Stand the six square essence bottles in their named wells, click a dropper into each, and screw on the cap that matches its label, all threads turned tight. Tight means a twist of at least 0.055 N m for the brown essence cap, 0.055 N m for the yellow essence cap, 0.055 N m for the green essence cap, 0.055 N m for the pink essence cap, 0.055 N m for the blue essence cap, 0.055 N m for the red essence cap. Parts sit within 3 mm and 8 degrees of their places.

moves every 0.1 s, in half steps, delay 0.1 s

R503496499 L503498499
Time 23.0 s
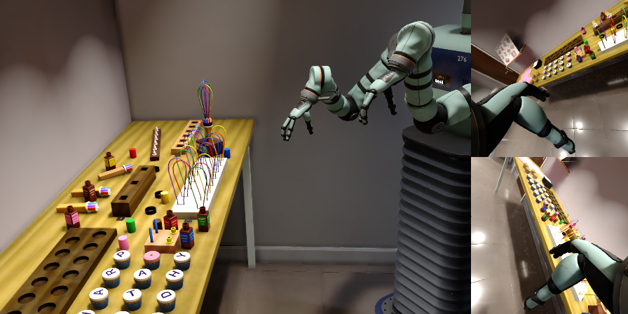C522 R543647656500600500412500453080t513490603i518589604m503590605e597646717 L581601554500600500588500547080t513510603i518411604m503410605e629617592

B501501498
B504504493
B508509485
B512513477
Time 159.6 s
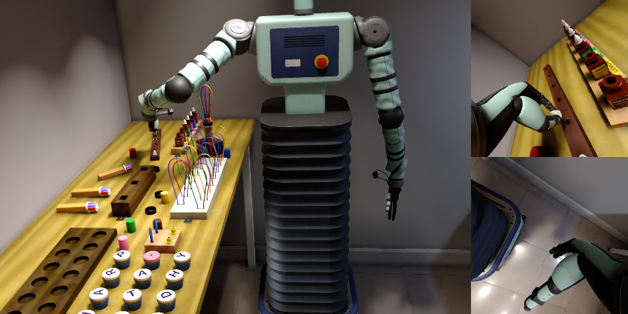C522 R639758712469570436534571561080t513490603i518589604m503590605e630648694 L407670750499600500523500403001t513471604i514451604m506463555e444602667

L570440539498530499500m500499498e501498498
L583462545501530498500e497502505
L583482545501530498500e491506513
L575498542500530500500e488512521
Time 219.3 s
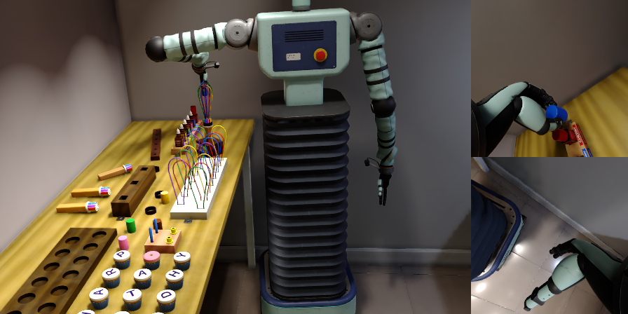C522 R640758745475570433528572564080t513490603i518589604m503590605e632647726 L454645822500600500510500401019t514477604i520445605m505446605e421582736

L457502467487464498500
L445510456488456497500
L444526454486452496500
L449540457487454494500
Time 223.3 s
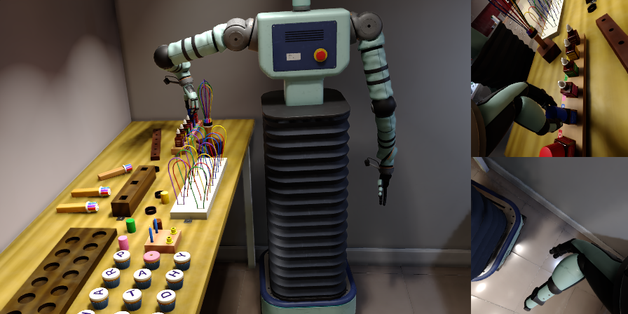C522 R640758745475570433528572564080t513490603i518589604m503590605e632647726 L438666808491598517452480585019t513478604i520446605m505446605e425595756

L498500499502598501500
L498498499500598500500
L499500502501598503500e504518491
L499500502502576501500
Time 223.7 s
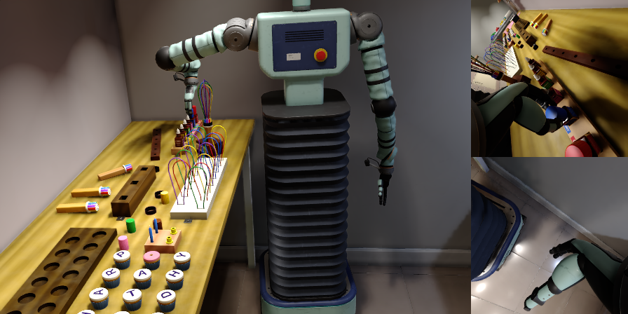C522 R640758745475570433528572564080t513490603i518589604m503590605e632647726 L437666808504598519515481597019t513478604i520446605m505446605e425596756

L500498500500534500500
L502498501
hold
hold
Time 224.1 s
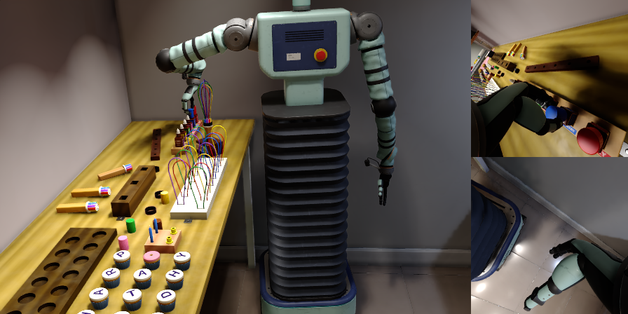C522 R640758745475570433528572564080t513490603i518589604m503590605e632647726 L437666808510598517547481586019t513478604i520446605m505446605e426598755

L502498501502498501500t501494499i499503499m500503499
L502498501502494501500t501500500i500501500m500501500
L502496501500488500500t500501500i500499500m500499500
L503494499501476498500t500501500i500498500m500498500
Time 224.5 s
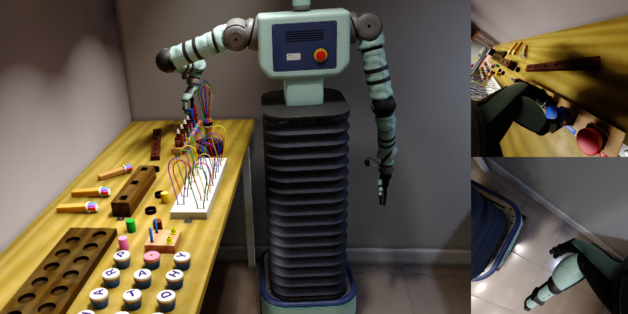C522 R640758745475570433528572564080t513490603i518589604m503590605e632647726 L437666808508598517543481588021t513479604i520445605m505446605e426597755

L503492499501444498500t500502500i500498500m500497500
L503492499500412500500t500503500i500497500m500497500
L504494501500398500500t500506500i500493500m500493500
L504494501500396500500t500504500
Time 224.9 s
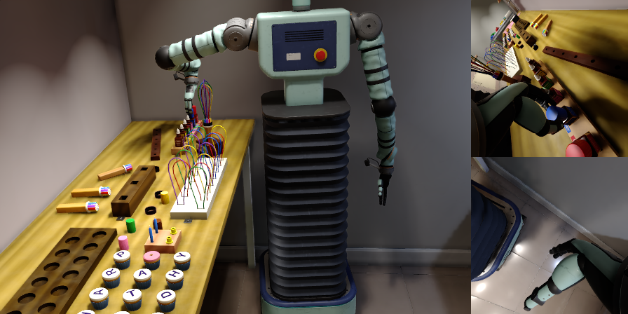C522 R640758745475570433528572564080t513490603i518589604m503590605e632647726 L438665809497598520487480597029t513483604i520441605m505441605e425594757

L503496499500396500500e494492487
L503496499500396500500
L503496499500396500500
L502496501500398500500
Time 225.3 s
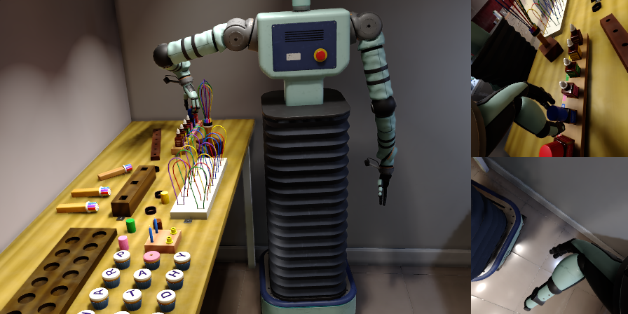C522 R640758745475570433528572564080t513490603i518589604m503590605e632647726 L438665808483598511420480557035t513485604i520437605m505437605e423592752

L502498501501398498500
L502498501501398498500
L502496501500396500500
L502496501500396500500
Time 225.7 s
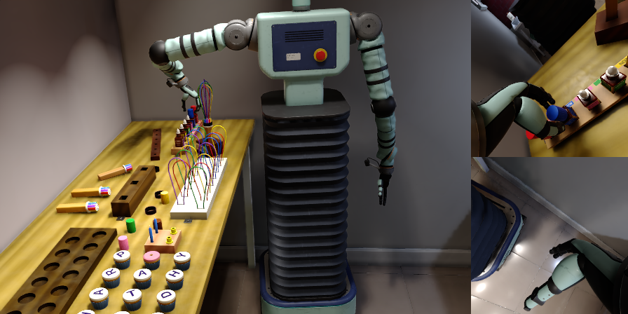C522 R640758745475570433528572564080t513490603i518589604m503590605e632647726 L437665808480598496404480482035t513485604i520437605m505437605e421586744

L501498503500396500500
L501498503502398501500
L502498501502404501500
L501496498500410500500
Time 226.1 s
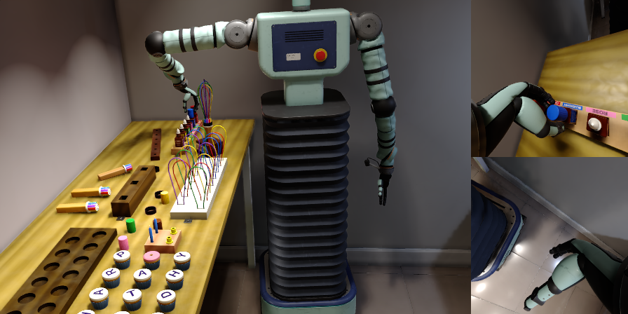C522 R640758745475570433528572564080t513490603i518589604m503590605e632647726 L437665809488598483444479420035t513485604i520437605m505437605e420575740

L503496499501410498500e500470500
L504498501501412498500e500510478
L500498500500410500500
L496496499500402500500
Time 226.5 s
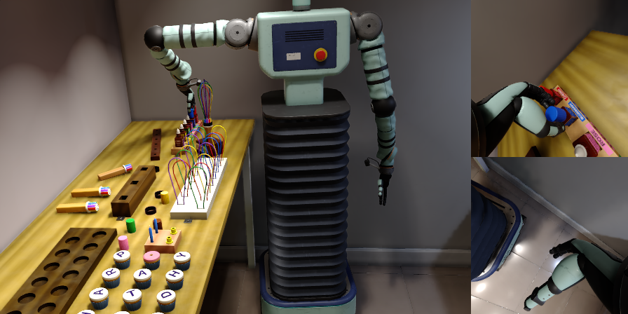C522 R640758745475570433528572564080t513490603i518589604m503590605e632647726 L438666808500598479498479402035t513485604i520437605m505437605e420573739

L497496501502396501500e504562479
L498500499501396503500
L500500500501412503500
L502498501500452500500
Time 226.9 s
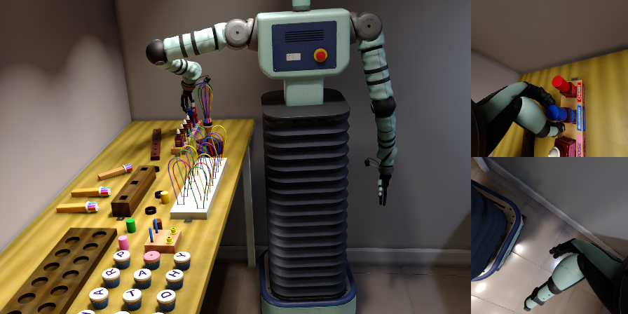C522 R640758745475570433528572564080t513490603i518589604m503590605e632647726 L437666808514598487572480433035t513485604i520437605m505437605e421588735

hold
hold
hold
L501498498499502502500t500495500i500504500m500504500
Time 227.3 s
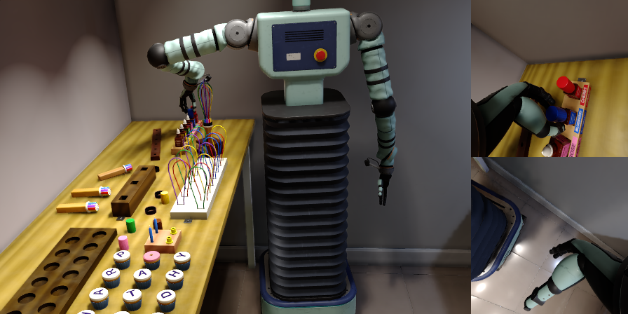C522 R640758745475570433528572564080t513490603i518589604m503590605e632647726 L437666808516598488576480438035t513485604i520437605m505437605e422589735

L500500500i500510500m500505500
L502500501500506500500t500495500i500505500m500505500
L503498499500512500500t500496500i499505500m500505500
L503498499500524500500t500496500i499503500m500505500
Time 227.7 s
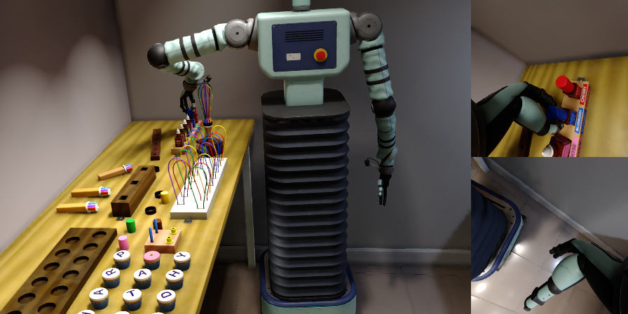C522 R640758745475570433528572564080t513490603i518589604m503590605e632647726 L437666808514598486572480434024t513480604i520443605m505443605e422589735

L502498501500542500500t500496500i500501500
L503498502500568500500t500496499i500502499m500501499
L504498501500590500500t500491498i499504499m500502499
L504498501500600500500t501487496i499507498m500505498
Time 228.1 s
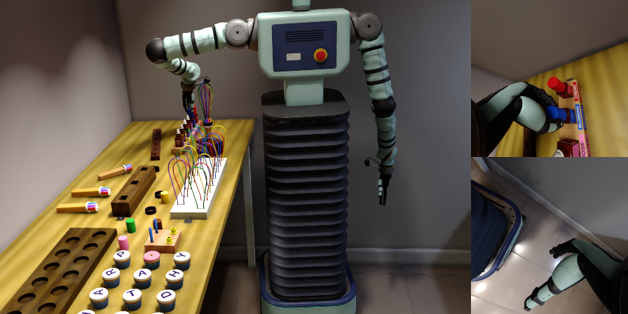C522 R640758745475570433528572564080t513490603i518589604m503590605e632647726 L438666808506598481532480407021t513478604i520444605m505444605e420581735

L504498501499602497500
L503496499501596498500t501488497i499508498m500507498
L500496500502590501500
L502496501500592500500e499530497
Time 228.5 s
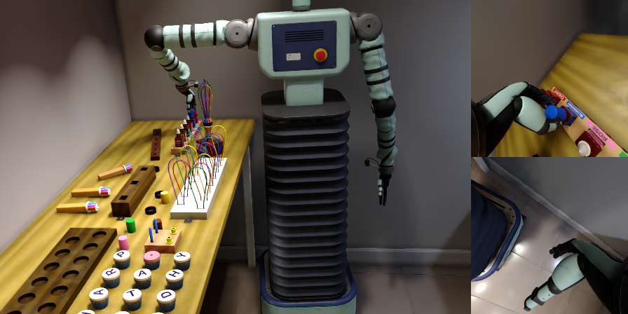C522 R640758745475570433528572564080t513490603i518589604m503590605e632647726 L437667808492598482462480410019t513477604i520445605m506445605e420573740

L503496499500598500500
L505496496500602500500
L505498496500604500500
L504498498500604500500
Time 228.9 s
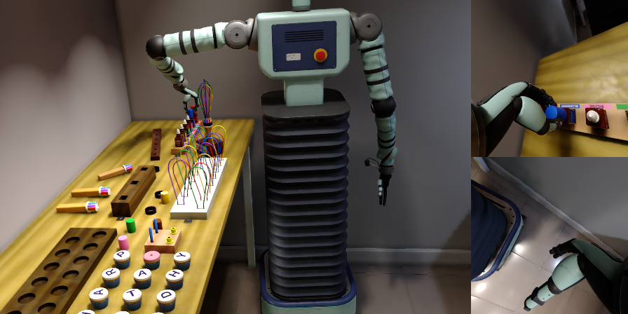C522 R640758745475570433528572564080t513490603i518589604m503590605e632647726 L437667808482598493410480461019t513477604i520445605m506445605e421585742

L503496499500602500500
L503496499499602502500
L502498497499602502500
L501498496499600502500
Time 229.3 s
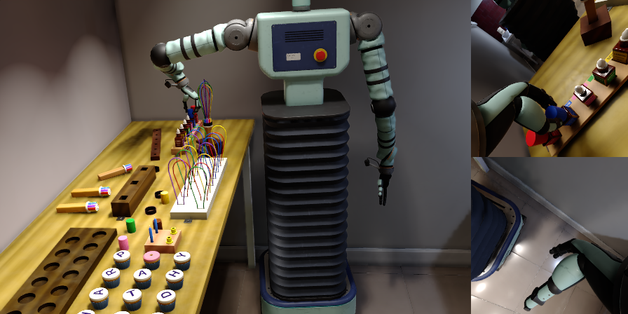C522 R640758745475570433528572564080t513490603i518589604m503590605e632647726 L438667809483598508409481537019t513477604i520446605m506445605e423592750

L498498496501602503500
L498496496501602503500
L499496497501602503500
L498498499501602503500
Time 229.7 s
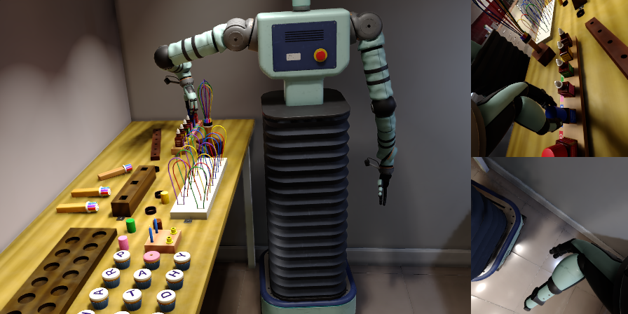C522 R640758745475570433528572564080t513490603i518589604m503590605e632647726 L438667808493598518462480590019t513477604i520446605m506445605e425595756

L498498499501600503500
L498498499501600503500
L498498499502598501500
L500496500500570500500
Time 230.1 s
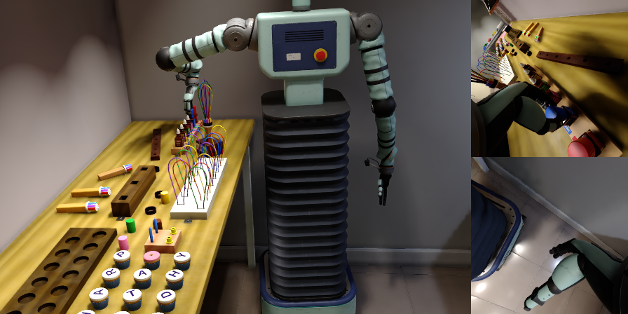C522 R640758745475570433528572564080t513490603i518589604m503590605e632647726 L437667808508598518536480591019t513477604i520446605m506445605e425597756

hold
L502498501502504501500
hold
L503496499
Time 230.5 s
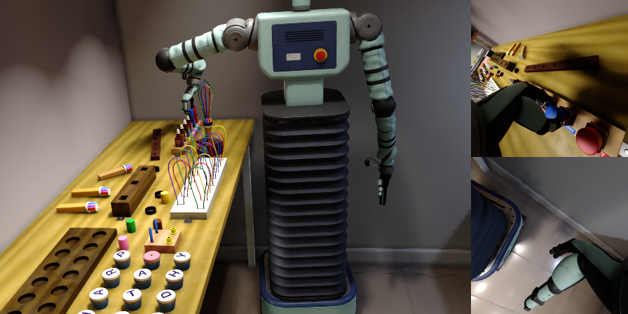C522 R640758745475570433528572564080t513490603i518589604m503590605e632647726 L437667808510598517547480586019t513477604i520446605m506445605e425597755

Lt500488497i499506499m499505498
L503496499500498500500t500495499i500503499m500502499
L502496501500496500500t500501500i500500499m501500500
L500494500500490500500i500499500m500499500
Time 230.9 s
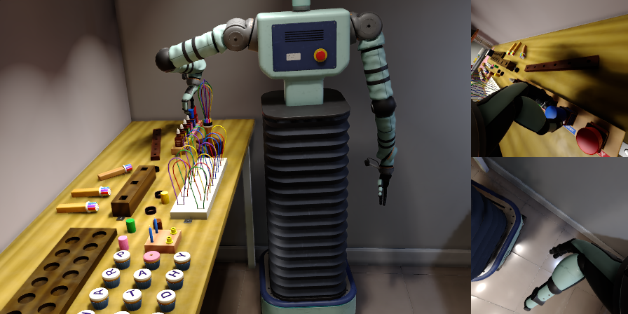C522 R640758745475570433528572564080t513490603i518589604m503590605e632647726 L437667808509598517546480587021t513478604i520445605m506445605e425597755

L501492498500482500500t500502500i500498500m500498500
L504492498500456500500t500502500i500498500m500497500
L504492498500424500500t500504500i500496500m500496500
L503492499500406500500t500505500i500494500m500494500
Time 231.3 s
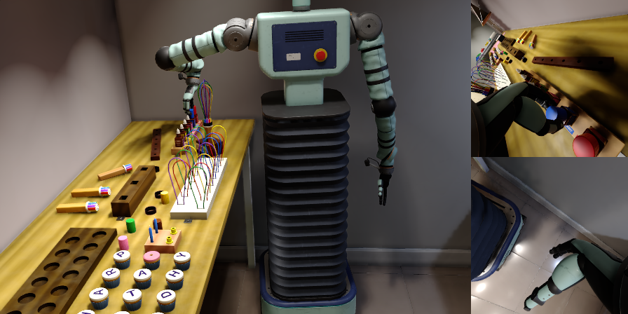C522 R640758745475570433528572564080t513490603i518589604m503590605e632647726 L438666808505598519522480596025t513480604i520443605m506442605e425596756

L503496499500400500500e498496499
L504496501500400500500t500502500
L504496501500402500500
L503496502500402500500
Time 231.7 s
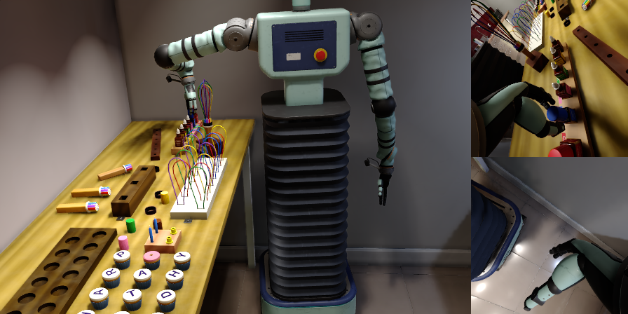C522 R640758745475570433528572564080t513490603i518589604m503590605e632647726 L438666808488598516442480579035t513485604i520437605m506437605e424593755

L502496501500402500500
L502496501501402498500
L502496501501402498500
L502498501500402500500
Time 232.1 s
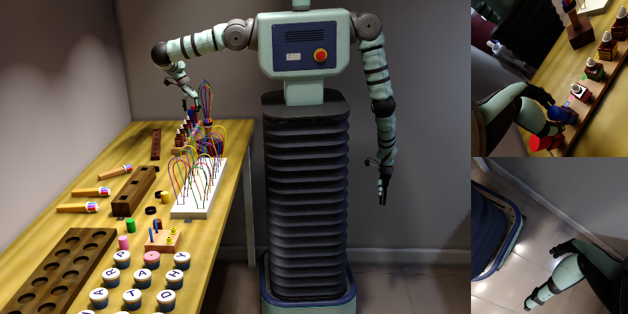C522 R640758745475570433528572564080t513490603i518589604m503590605e632647726 L438665809481598503403480516035t512485604i520437605m506437605e422589748

L502498501500402500500
L502496501500402500500
L500496500502402501500
L500498500502402501500
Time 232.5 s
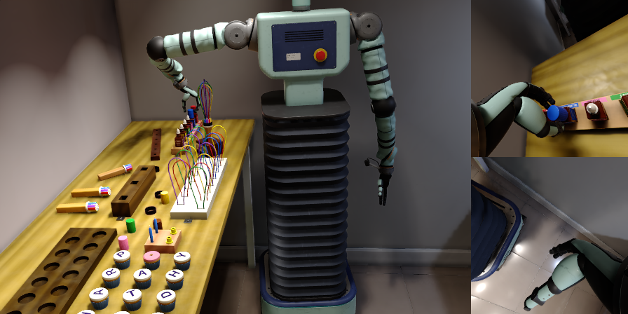C522 R640758745475570433528572564080t513490603i518589604m503590605e632647726 L437666808483598488419480445035t512485604i520437605m506437605e420581741

L502498501500402500500
L502496501500406500500
L502496501501412498500
L503498499501414498500e500510478
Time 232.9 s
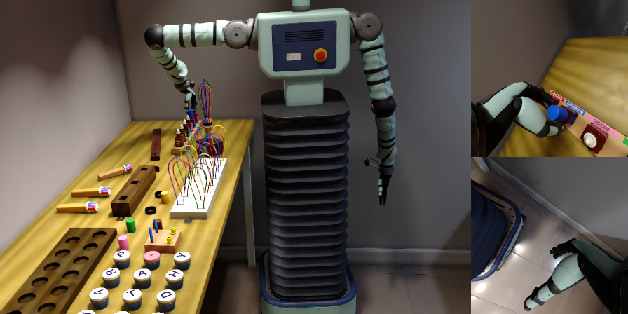C522 R640758745475570433528572564080t513490603i518589604m503590605e632647726 L437665808493598481468479408035t512485604i520437605m506437605e420572741

L500498500500408500500
L496496499502400501500
L497498501502398501500
L497500501501416503500
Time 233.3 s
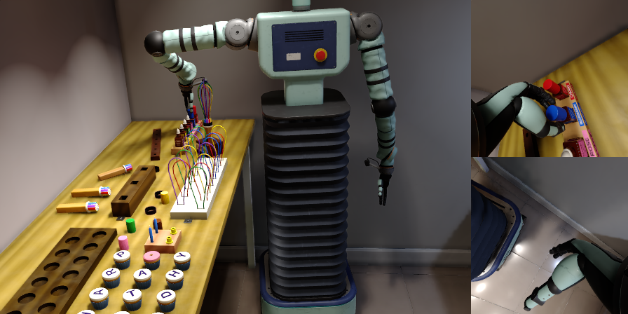C522 R640758745475570433528571564080t513490603i518589604m503590605e632647726 L437666808510598482545480413035t512485604i520437605m506437605e420581735

L501498503501454503500
hold
hold
L501498498
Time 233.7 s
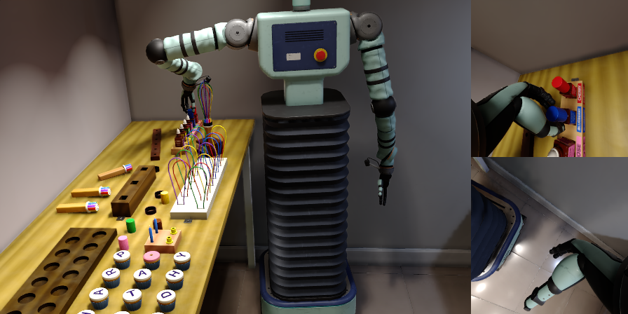C522 R640758745475570433528572564080t513490603i518589604m503590605e632647726 L437666809512598485562481424035t512485604i520437605m506437605e421585735

Lt500495500i500504500m500505500
L501500498500502500500t500494500i500505500
L502502501500504500500i500505500m500505500
L502500501500506500500t500495500i500505500m500505500
L502498501500514500500t500496500i500505500m500505500
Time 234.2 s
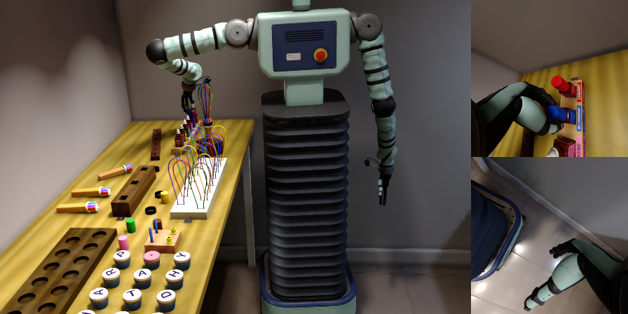C522 R640758745475570433528572564080t513490603i518589604m503590605e632647726 L437667808512598485561481423025t513480604i520442605m506442605e421585735

L503498499500530500500t500499500i499500500m500501500
L503498499500550500500t500495499i499502500m500502499
L503498499498574499500t501489497i499504499m500504498
L504498501498590499500t501487496i499506498m500505498
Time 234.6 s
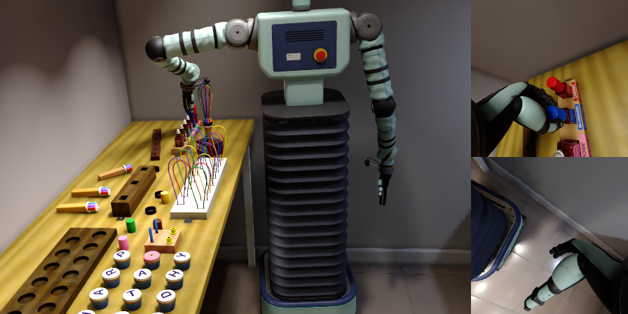C522 R640758745475570433528572564080t513490603i518589604m503590605e632647726 L438667808507598481534480408021t513478605i520444606m506444605e420579736

L504498501500592500500
L502496501500586500500t501487496i499507498m499507497
L502496501500584500500m499507498e501498513
L503496499502588501500
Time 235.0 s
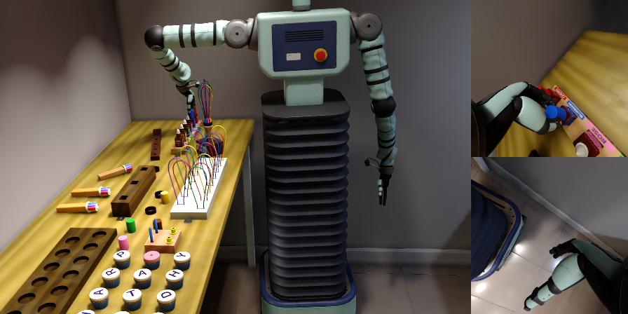C522 R640758745475570433528572564080t513490603i518589604m503590605e632647726 L437667809493598481469480407019t513476604i520444605m505444605e420573741

L504496498500594500500t500488497
L504498498500598500500
L504498498501600498500
L504496498500602500500
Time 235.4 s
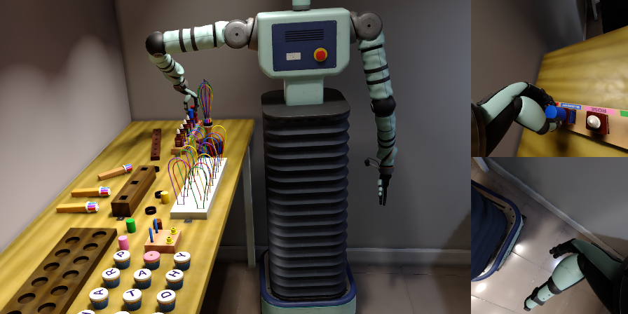C522 R640758745475570433528572564080t513490603i518589604m503590605e632647727 L437667808483598490415480451019t513476604i520445605m505445605e421584742

L504496498499602502500
L502498497499602502500
L501498498499600502500
L501498496499602502500
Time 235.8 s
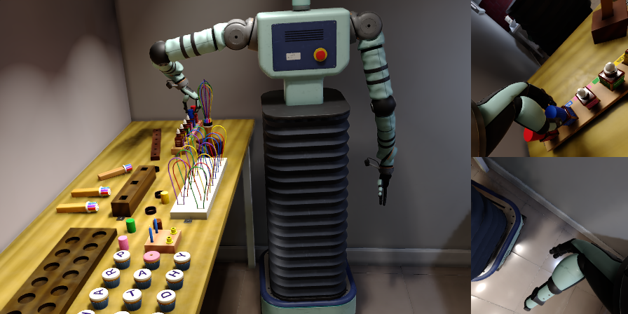C522 R640758745475570433528572564080t513490603i518589604m503590605e632647727 L438667808481598504403481515019t513476604i520445605m505445605e422590748

L501498496501602503500
L499496497501600503500
L498496499499574502500
L500498500499532502500
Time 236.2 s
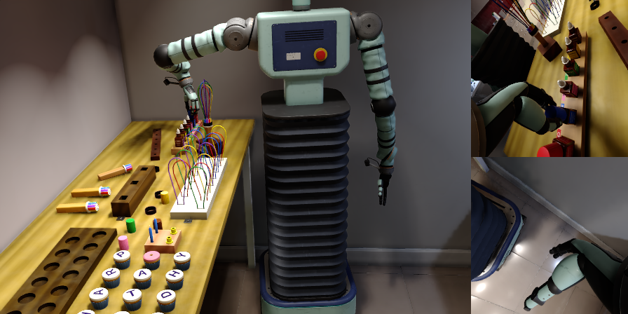C522 R640758745475570433528572564080t513490603i518589604m503590605e632647727 L438667808490598517447481583019t513476604i520445605m505445605e425594756

hold
hold
L501496498502516501500t498487497m501506498
L500496500502534501500
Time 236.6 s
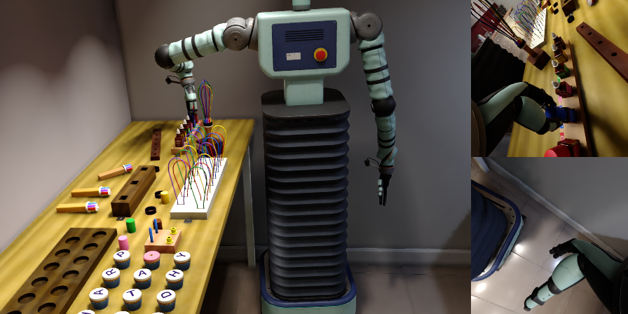C522 R640758745475570433528572564080t513490603i518589604m503590605e632647727 L438667808491598517453481586019t513476604i520445605m504445605e425594756

L500496500500546500500
L501498498499552502500
L500498500501534503500
hold
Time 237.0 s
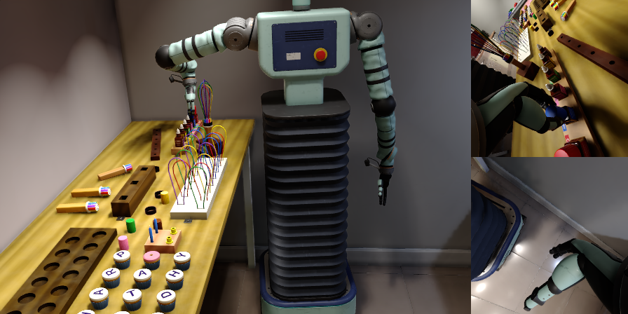C522 R640758745475570433528572564080t513490603i518589604m503590605e632647727 L438667808497598519487481597019t516476605i520444605m505445605e425595757

L498496499t493488496
L498496499500500500500
hold
L498498499500502500500
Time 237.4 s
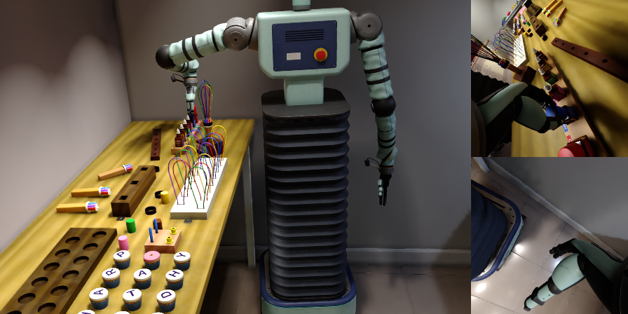C522 R640758745475570433528572564080t513490603i518589604m503590605e632647727 L438667808498598519488481597019t516476605i520444605m505445605e425595757

L498498499502516501500t492488496
L498498499502532501500
L498498499499536502500
L497498501499534502500
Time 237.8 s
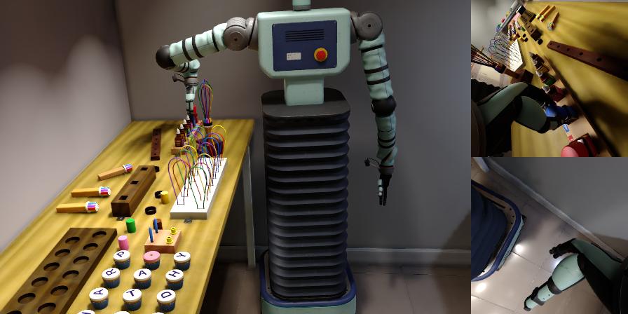C522 R640758745474570433528572564080t513490603i518589604m503590605e632647727 L438667808501598520500480598019t516477605i519444605m505446605e425595757

L497496501502522501500
hold
hold
Lt494490497i500506499m501502499
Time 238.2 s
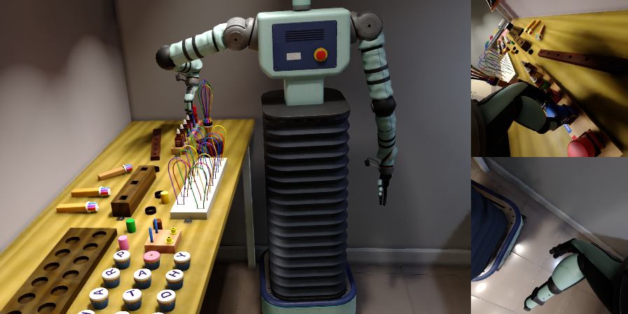C522 R640758745475570433528572564080t513490603i518589604m503590605e632647727 L438667808504598519515480597018t515476605i519443605m505447605e426595757

Lt498497500i500502500m500501500
Lt500501500i500499500m500499500
Lt500501500i500499500m500498500
Lt499502500i500498500m500497500
Lt499502500i500498500m500497500
